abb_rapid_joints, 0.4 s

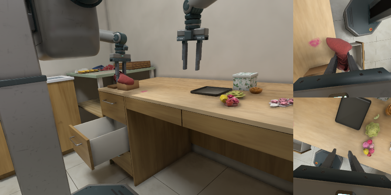R joints 97 44 -104 119 91 -75 64, 527 -181 893, 1 9 -100, 17 -98 -8, 50. L joints 91 58 -109 127 85 -78 -22, 438 294 824, -10 0 -99, -99 3 11, 34. Torso joints 666. Base. Camera -164 -670 962, 62 75 -23, 75 -65 -9
T_ROB_R: MoveAbsJ [97.1,43.8,-104.2,118.6,90.9,-74.5,64.4], vmax, fine, tool0;
T_ROB_R: g_MoveTo 50.3;
T_ROB_L: MoveAbsJ [90.6,58.1,-108.6,127.2,84.6,-77.8,-22.3], vmax, fine, tool0;
T_ROB_L: g_MoveTo 34.0;
Set_torso [666.3];
Set_base [0.0,0.0,0.0];

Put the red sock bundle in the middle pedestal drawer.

T_ROB_R: MoveAbsJ [97.0,43.7,-104.2,118.6,90.8,-74.5,64.4], vmax, fine, tool0;
T_ROB_L: MoveAbsJ [88.4,65.9,-112.1,133.8,78.9,-76.3,-23.2], vmax, fine, tool0;
T_ROB_L: g_MoveTo 33.6;
